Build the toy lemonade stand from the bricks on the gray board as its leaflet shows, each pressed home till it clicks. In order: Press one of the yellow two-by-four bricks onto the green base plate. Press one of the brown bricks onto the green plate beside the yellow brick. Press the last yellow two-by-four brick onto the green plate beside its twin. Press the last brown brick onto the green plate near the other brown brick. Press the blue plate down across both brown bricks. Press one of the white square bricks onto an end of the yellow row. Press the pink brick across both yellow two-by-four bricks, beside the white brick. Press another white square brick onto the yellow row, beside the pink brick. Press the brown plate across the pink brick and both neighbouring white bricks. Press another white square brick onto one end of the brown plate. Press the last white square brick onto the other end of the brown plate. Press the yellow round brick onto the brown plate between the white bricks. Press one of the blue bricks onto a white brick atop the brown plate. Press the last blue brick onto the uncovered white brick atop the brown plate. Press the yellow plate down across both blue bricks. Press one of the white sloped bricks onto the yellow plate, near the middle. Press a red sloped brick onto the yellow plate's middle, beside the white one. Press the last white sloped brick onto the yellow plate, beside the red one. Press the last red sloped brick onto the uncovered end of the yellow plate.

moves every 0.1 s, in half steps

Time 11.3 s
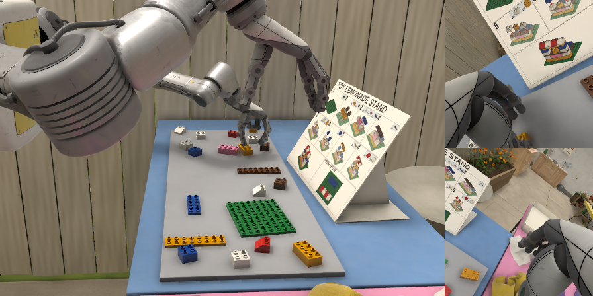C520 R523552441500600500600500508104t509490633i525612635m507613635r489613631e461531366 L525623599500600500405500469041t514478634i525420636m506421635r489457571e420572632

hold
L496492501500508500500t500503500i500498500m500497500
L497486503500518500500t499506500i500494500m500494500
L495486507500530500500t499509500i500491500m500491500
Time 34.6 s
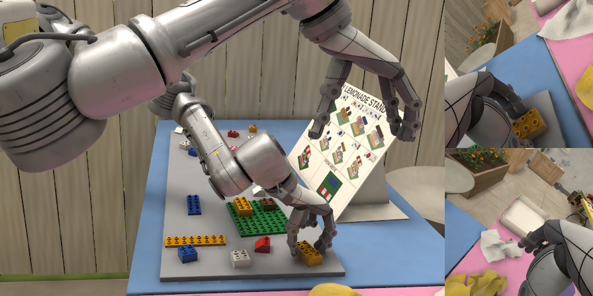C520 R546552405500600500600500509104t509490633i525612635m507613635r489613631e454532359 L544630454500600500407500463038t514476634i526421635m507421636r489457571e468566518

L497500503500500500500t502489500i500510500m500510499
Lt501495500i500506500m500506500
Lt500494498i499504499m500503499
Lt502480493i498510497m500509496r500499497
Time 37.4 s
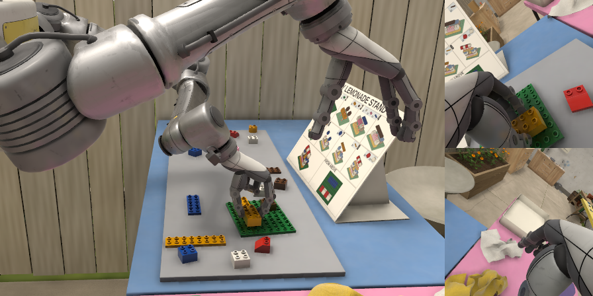C520 R546552405500600500600500508104t509490633i525612635m507613635r489613631e453532359 L517626485500600500402500479026t515469634i526428635m507428635r489454560e474561567

Lt504465486
L497498503t504465486
L495500503502500498500t504465486
L493502506t504465486
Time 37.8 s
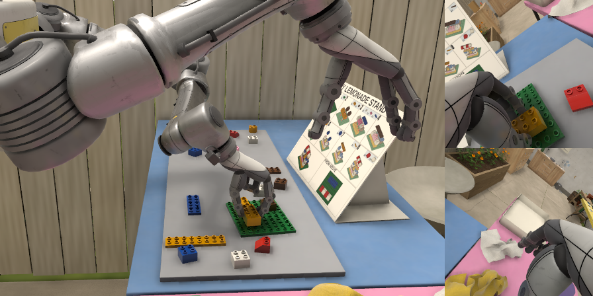C520 R546552405500600500600500509104t509490633i525612635m507613635r489613631e453532359 L516626485500600500402500479026t515469634i526428635m507428635r489454560e474562567

L495504505t504465486
L497506503t504465486
L498506502t504465486
L498504502t504465486i497518494
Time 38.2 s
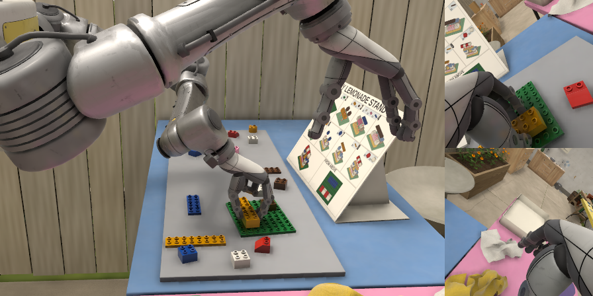C520 R546552405500600500600500509104t509490633i525612635m507613635r489613631e453532359 L516628486500600501402501479026t515469634i526428635m507428635r489454560e474563567

L496504501t503465486
L496504501t503465486
Lt503465486
Lt503465486
Lt503465486
Lt503465486
L498498502t503465486
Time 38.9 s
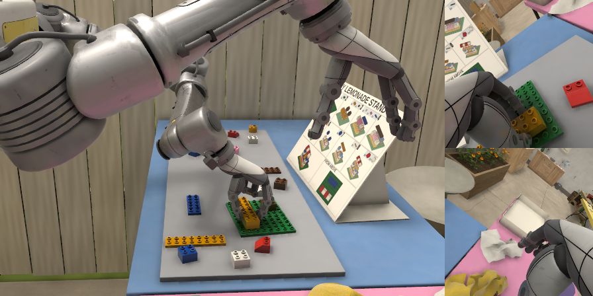C520 R546552405500600500600500509104t509490633i525612635m507613635r489613631e453532359 L516628486501600501402501479026t515469634i526428635m507428635r489454560e474563567

L500494502t503465486
L500494502498502500500t503465486
Lt503465486
R497496503 L498500500t503465486
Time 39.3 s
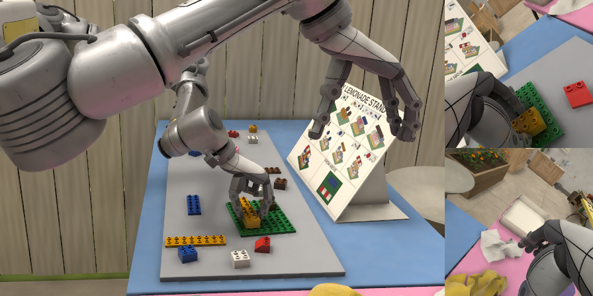C520 R546552405500600500600500509104t509490633i525612635m507613635r489613631e453532359 L516628486500600500402500480026t515469634i526428635m507428635r489454560e474563568

L498504500t503465486
L498504502t503465486
Lt503465486
Lt503465486
Lt503465486
Lt503465486
L498506502t503465486
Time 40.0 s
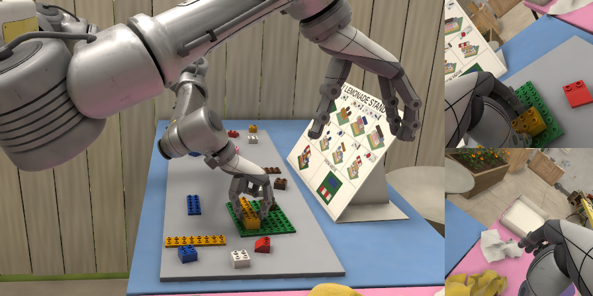C520 R546552405500600500600500508104t509490633i525612635m507613635r489613631e453532359 L516628486500600500402500480026t515469634i526428635m507428635r489454560e473563568

L497514503t503465486
L497520503t503465486
L498526502t503465486e500506492
L498528502t504465486e500506492
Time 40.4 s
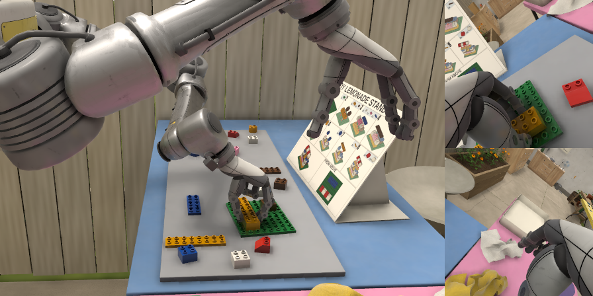C520 R546551405500600500600500509104t509490633i525612635m507613635r489613631e454532359 L516630486501600500402501480025t515470634i526428635m507428635r489454560e473564567

Lt504465486e497512497
L497518503t502482495i499509498m500508497
L497510503t500501500i500501500m500501500
L497502503i500499500m500499500
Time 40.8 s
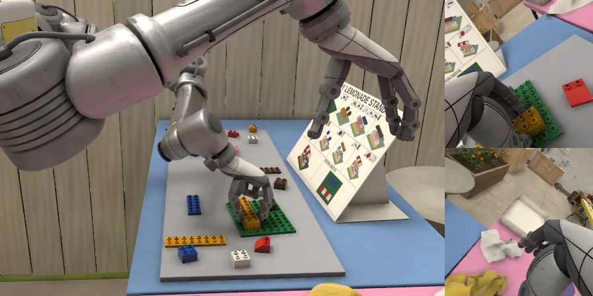C520 R546552405500600500600500508104t509490633i525612635m507613635r489613631e454532359 L516630486501600500402501480027t515471634i526428635m507428635r489454560e473563568

L497498503
L496496501t500499500i500499500m500499500
Lt500500499i500499500m500499500
L497496503t499504500i500495500m500495500r500500501
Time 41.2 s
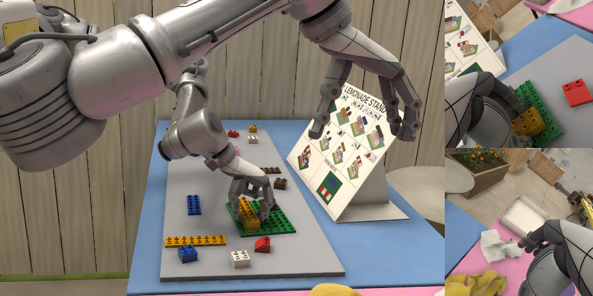C520 R546552405500600500600500509104t509490633i525612635m507613635r489613631e454532359 L516629486500600500402500480031t515472634i526426635m507426635r489454560e474563568

Lt499508500i500492500m500492500r500502505
Lt499506500m500494500r500503507
L498498500i500498500m500499500r500503507
L498488502i500501500r500501506
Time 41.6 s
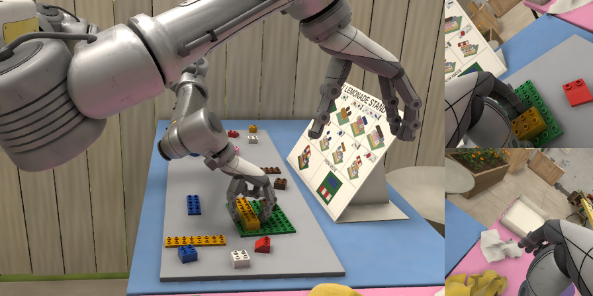C520 R546552405500600500600500509104t509490633i525612635m507613635r489613631e454532359 L516629486500600500402500480044t514479634i526418635m507419635r489457567e474563568

L499472504t500499500
L506458519500504500500
L518454545500512500500r500500501e500460547
L528460574500520502500e490454578
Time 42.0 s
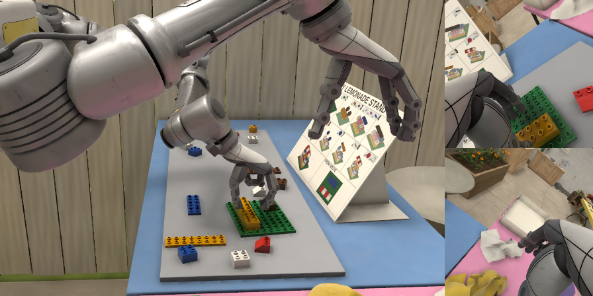C520 R546552405500600500600500509104t509490633i525612635m507613635r489613631e454532359 L518622490500600500401500484042t514478634i526420635m507420635r489457571e474558574

L539474596500526500500e479460593
L544488607498528500500e467468601
L545498611498530500500e461474594
L545502611500530500500e459478585
